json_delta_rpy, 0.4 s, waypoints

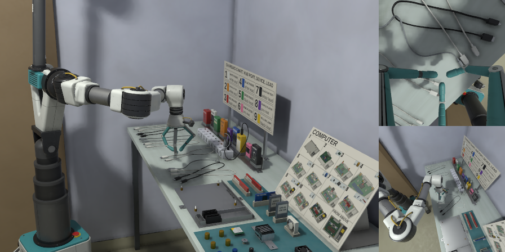R 463 -387 42, 2 -1 -100, -98 19 -2, 23, tips 0 -18 167, 16 9 168, -16 9 168. Base. Camera -619 -1906 796, 57 76 -31, 80 -60 1

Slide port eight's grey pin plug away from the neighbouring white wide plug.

{"arm": {"position": {"x": -11.2, "y": -4.7, "z": -16.4}, "rotation": {"roll": 0.2, "pitch": 1.0, "yaw": 0.0}, "index": {"index_x": 0.0, "index_y": -0.1, "index_z": 0.1}, "middle": {"middle_x": 0.2, "middle_y": -0.2, "middle_z": -0.1}}}
